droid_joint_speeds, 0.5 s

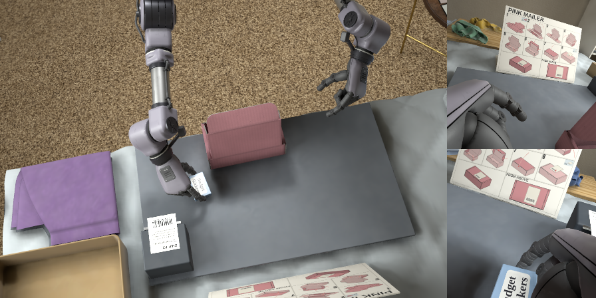R joints 26 15 49 48 -47 -19, 582 -325 738, -3 40 -91, 100 0 -3, 47, tips 14 4 124, 24 88 126, 5 44 66, -12 41 58, -27 37 54. L joints -2 -5 100 39 -60 11, 478 85 843, -2 -76 -64, -100 -3 7, 50, tips 15 -2 124, 24 -91 126, 5 -43 75, -11 -40 66, -27 -38 60. Torso joints 595. Base. Camera 1310 -291 2216, -49 4 -87, 24 97 -9

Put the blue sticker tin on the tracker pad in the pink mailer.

[-0.19, 0.10, 0.58, -0.10, -0.29, 0.34, 0.66, 0.002, 0.002, 0.000, 0.000, 0.000, 0.000, 0.000, 0.002, -0.005, 0.000, 0.003, -0.004, 0.000, 0.001, -0.002, 0.00, 0.00, 0.00, 0.00, 0.00, 0.00, 0.48, 0.000, 0.000, 0.000, 0.000, 0.000, 0.000, 0.000, 0.000, 0.000, 0.000, 0.000, 0.000, 0.000, 0.000, 0.000, 0.000, 0.000, 0.000, 0.000]
